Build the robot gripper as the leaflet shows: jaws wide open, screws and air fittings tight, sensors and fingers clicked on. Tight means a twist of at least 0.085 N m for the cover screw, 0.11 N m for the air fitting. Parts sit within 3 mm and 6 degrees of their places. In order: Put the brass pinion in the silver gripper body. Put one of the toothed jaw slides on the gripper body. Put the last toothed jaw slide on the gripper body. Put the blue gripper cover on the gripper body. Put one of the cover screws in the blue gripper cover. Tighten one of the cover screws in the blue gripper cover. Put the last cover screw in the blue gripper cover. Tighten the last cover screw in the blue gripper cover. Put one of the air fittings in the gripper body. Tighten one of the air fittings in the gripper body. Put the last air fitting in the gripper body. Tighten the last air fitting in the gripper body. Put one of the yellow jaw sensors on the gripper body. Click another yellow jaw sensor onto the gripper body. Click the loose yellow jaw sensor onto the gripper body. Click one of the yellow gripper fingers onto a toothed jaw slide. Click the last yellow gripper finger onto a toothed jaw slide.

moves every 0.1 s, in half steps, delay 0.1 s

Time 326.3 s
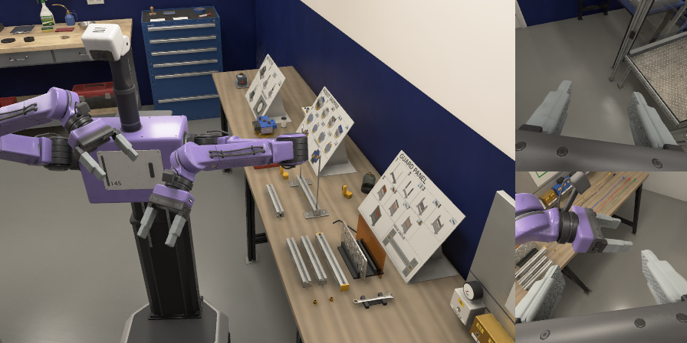C533 R409646484568557454444500417094e293641517 L432679452466557425409500541069e520665537

B483500501
B479500502
B475500502
B471500502
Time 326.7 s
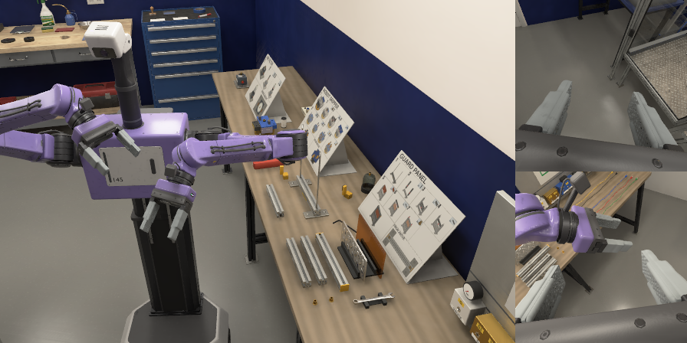C533 R409646490568557455445500417094e293641524 L432678459467557425409500540069e520665544

B467500502
B464500502
B460500502
B456500503
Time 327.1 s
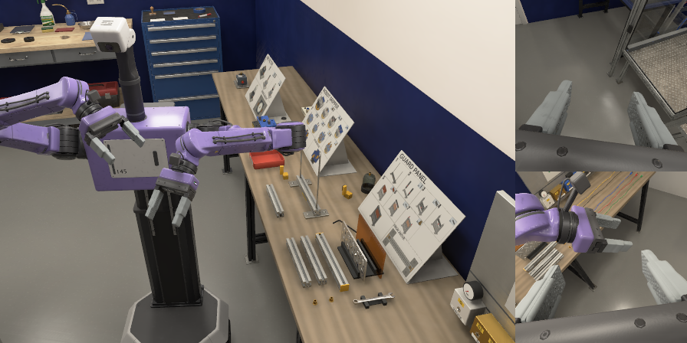C533 R410646504569557455445500416094e293641536 L433678473467557425408500540069e520665558

B452500503
B449499503
L499498503 B446499503
B443500503
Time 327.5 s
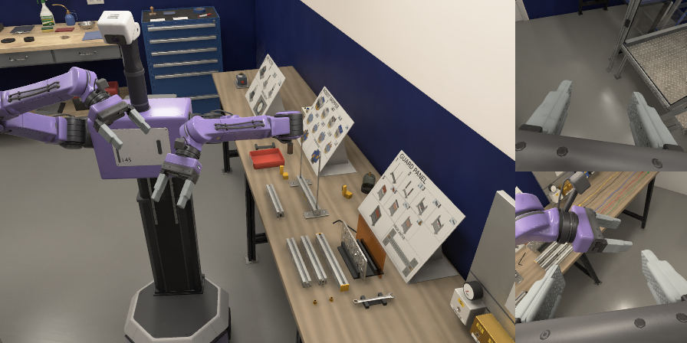C533 R410646523569557456446500416094e293641555 L433678493468557425408500539069e520665579

B440500502
B438500504
B435499505
B433499504
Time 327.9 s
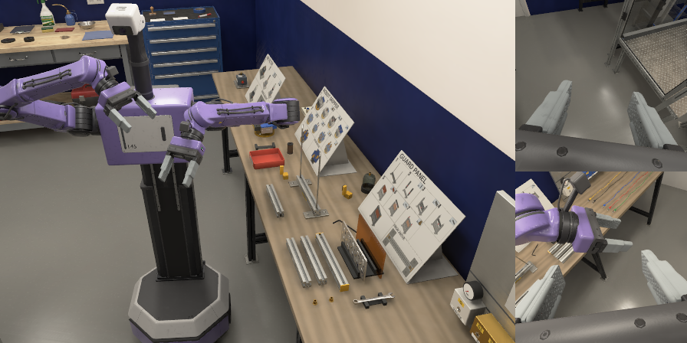C533 R410646548569557456447500415094e292641578 L433678518469557424408500538069e519665605

B430500503
B429500502
B427500504
B425499506
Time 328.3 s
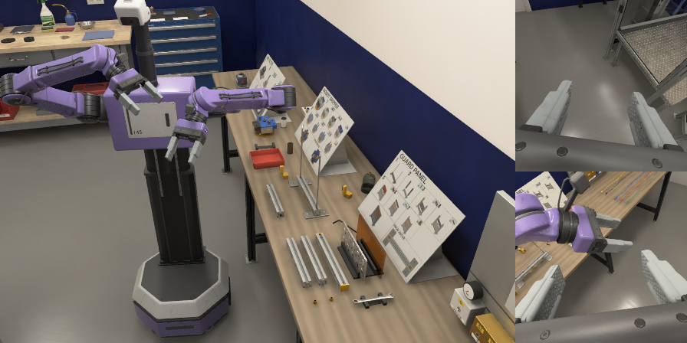C533 R409646577570557457448500415094e292641606 L433678547469557424407500537069e518665635

B423499505
B423499505
B422500503
B421500504
